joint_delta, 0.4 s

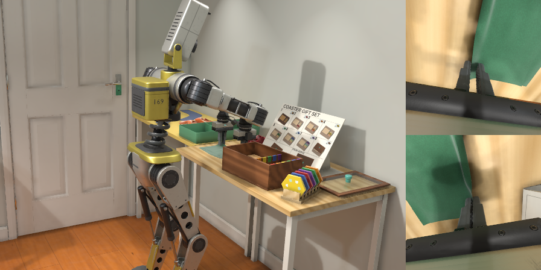R joints 68 9 -88 73 70 -82 -23, 461 1 22, 0 0 -100, 100 -3 0, 2. L joints 64 41 -83 89 71 -80 -43, 465 205 21, 0 0 -100, -100 3 0, 12. Torso joints 434. Base. Camera -922 -1793 686, 52 82 -25, 85 -53 4

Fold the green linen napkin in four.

R502488504463504504475517 L504486503469504504482513 B500500500
